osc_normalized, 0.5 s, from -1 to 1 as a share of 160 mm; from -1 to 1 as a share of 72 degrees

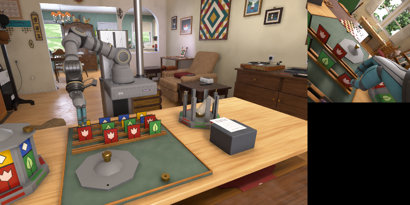R 490 -263 101, 0 0 -100, 100 -2 0, 18, tips 13 24 104, 17 54 105, 3 55 105. Base. Camera 1179 -257 381, -88 36 -32, 39 92 -2

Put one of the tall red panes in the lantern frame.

[0.002, 0.003, -0.134, 0.000, 0.000, 0.007, 0.82, -0.001, 0.029, 0.000, -0.003, -0.029, 0.000, 0.000, -0.032, 0.000, 0.000, 0.000, 0.000]
